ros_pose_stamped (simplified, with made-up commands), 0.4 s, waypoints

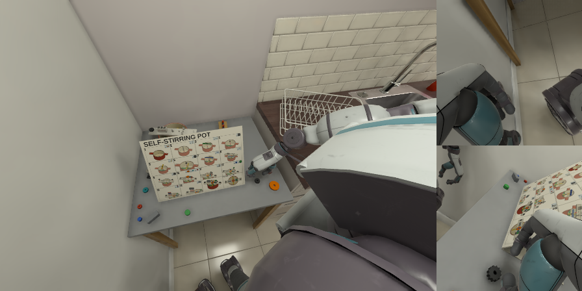R 280 -416 855, 1 3 -100, 42 91 3, 18, tips 24 31 134, 26 85 135, 9 54 93. L 80 221 561, -45 -1 -89, -89 0 45, 30, tips 21 -33 153, 30 -83 154, 6 -83 155. Base. Head -36 51. Camera 106 -45 1531, 51 -37 -78, -59 -81 0
right_pose: {position: {x: 0.2798, y: -0.4162, z: 0.8550}, orientation: {x: 0.215, y: 0.976, z: 0.018, w: 0.001}}
right_gripper: {position: 0.0185}
right_thumb: {thumb_x: 0.0239, thumb_y: 0.0307, thumb_z: 0.1335}
right_index: {index_x: 0.0256, index_y: 0.0852, index_z: 0.1354}
right_middle: {middle_x: 0.0088, middle_y: 0.0539, middle_z: 0.0931}
left_pose: {position: {x: 0.0796, y: 0.2213, z: 0.5614}, orientation: {x: 0.690, y: -0.686, z: -0.161, w: 0.165}}
left_gripper: {position: 0.0296}
left_thumb: {thumb_x: 0.0210, thumb_y: -0.0331, thumb_z: 0.1529}
left_index: {index_x: 0.0296, index_y: -0.0829, index_z: 0.1544}
left_middle: {middle_x: 0.0060, middle_y: -0.0833, middle_z: 0.1549}
base: {forward: 0.0000, left: 0.0000, turn_left: 0.000}
head: {pan: -0.628, tilt: 0.891}

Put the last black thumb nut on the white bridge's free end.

right_pose: {position: {x: 0.2736, y: -0.4145, z: 0.7998}, orientation: {x: 0.215, y: 0.976, z: 0.014, w: 0.006}}
right_thumb: {thumb_x: 0.0242, thumb_y: 0.0302, thumb_z: 0.1334}
right_index: {index_x: 0.0256, index_y: 0.0850, index_z: 0.1353}
right_middle: {middle_x: 0.0088, middle_y: 0.0539, middle_z: 0.0928}
left_pose: {position: {x: 0.0791, y: 0.2214, z: 0.5611}, orientation: {x: 0.690, y: -0.686, z: -0.161, w: 0.165}}
left_gripper: {position: 0.0298}
left_thumb: {thumb_x: 0.0210, thumb_y: -0.0329, thumb_z: 0.1530}
left_index: {index_x: 0.0296, index_y: -0.0836, index_z: 0.1546}
left_middle: {middle_x: 0.0060, middle_y: -0.0831, middle_z: 0.1553}
